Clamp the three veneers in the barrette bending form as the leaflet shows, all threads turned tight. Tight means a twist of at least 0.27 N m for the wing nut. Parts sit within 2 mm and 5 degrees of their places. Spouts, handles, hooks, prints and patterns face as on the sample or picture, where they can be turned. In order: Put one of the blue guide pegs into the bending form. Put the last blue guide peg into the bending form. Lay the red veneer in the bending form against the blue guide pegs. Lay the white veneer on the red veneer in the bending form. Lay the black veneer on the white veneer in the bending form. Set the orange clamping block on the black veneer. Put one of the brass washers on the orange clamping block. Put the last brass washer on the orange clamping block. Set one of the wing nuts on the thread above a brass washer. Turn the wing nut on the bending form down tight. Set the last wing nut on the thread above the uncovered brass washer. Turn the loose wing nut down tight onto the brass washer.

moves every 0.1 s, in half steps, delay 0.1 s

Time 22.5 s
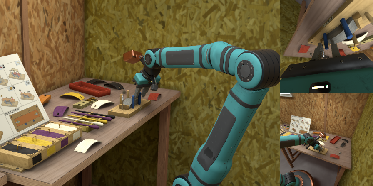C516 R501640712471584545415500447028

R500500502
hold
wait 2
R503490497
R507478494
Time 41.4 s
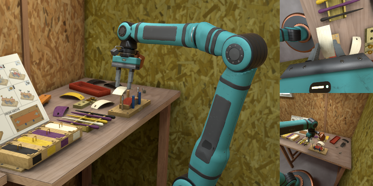C516 R486624689490597478409500542043

R535518605
R532520589
R523520562
R516514539
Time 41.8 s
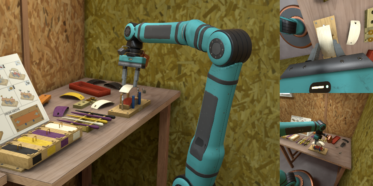C516 R491627704490597479409500541043

R507506519
hold
hold
hold
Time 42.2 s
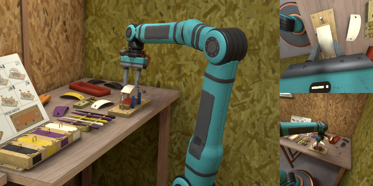C516 R491628706490597479409500541043

hold
hold
R501498498
hold
hold
R501498498
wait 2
R501510498502500500500
R503522495
R503534495
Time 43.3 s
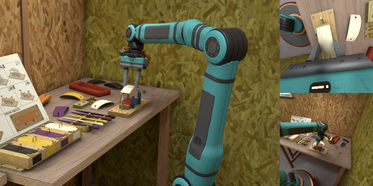C516 R491629706491597480409500541043

R503540497502500500500
R502544500
R502542500
R502534500500500500500
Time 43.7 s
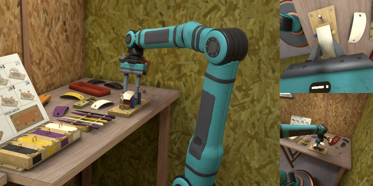C516 R491637706491598480409500541043

R502524500
hold
hold
hold
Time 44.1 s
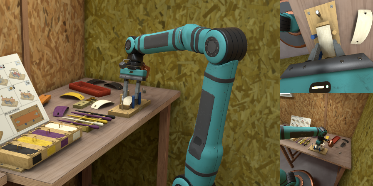C516 R491641706491598480409500541043

R501498498500500500510
R501498498500500500509
hold
hold
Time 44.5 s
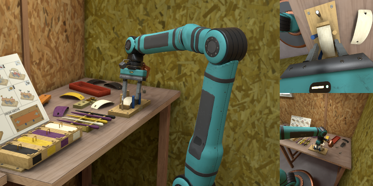C516 R491641706491598480409500541052

R502498500
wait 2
R501488498
R500472500
R499446502502500500500
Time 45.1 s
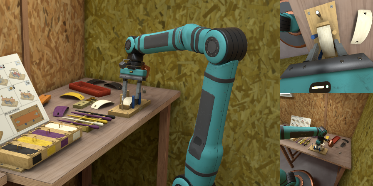C516 R491639706491598480409500541052

R495430514504502499500
R481436542509506496500
R465456576517510492500
R450480602522514489500
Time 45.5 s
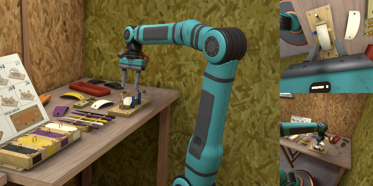C516 R488628713493599486410500544052

R447492613523514486540
R445498616523514486540
R445498616523514486527
R445498616523516486500
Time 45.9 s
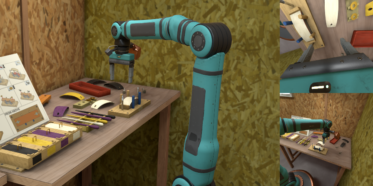C516 R476627737503600503416501554094

R445498616523516486500
R447498615523516486500
R447498613523514484500
R447496613523514484500
